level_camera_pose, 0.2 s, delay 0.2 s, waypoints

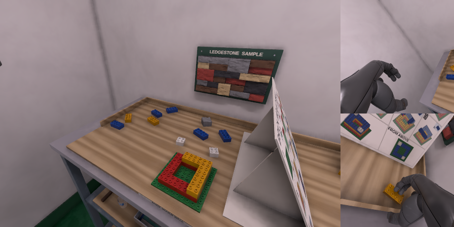R 599 365 319, 12 98 -13, -66 18 73, 50, tips 15 14 124, 24 79 125, 6 79 125, -10 40 66, -21 39 60. L -357 66 287, -17 85 50, 27 52 -81, 51, tips 15 -14 124, 24 -79 125, 7 -79 126, -10 -40 66, -21 -39 59. Base. Camera 427, 0 48 88, 100 1 0
R650591330512598487434518573050t500500500i500500500m500500500r500500500l500500500 L411516322483585550527552419051t500500500i500500500m500500500r500500500l500500500 B500500500

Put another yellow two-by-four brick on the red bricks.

R643587333500600500433500575051i499500500r500500499l501500500 Li500499500m500499501l499500500
